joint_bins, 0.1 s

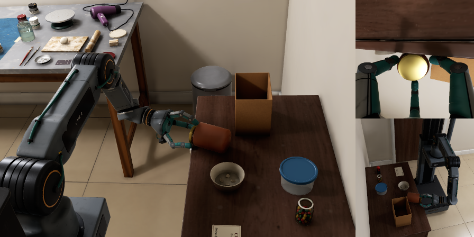R joints 7 78 76 -110 108 60, 534 -306 38, -34 -93 -12, 79 -35 50, 72, tips 0 -46 146, 38 21 146, -37 21 146. Torso joints 520. Camera -516 -436 921, 78 13 -61, 11 -99 -8

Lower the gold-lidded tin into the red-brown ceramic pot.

128 128 128 128 128 128 137 128 129 128 127 128 128 127 128 128 128
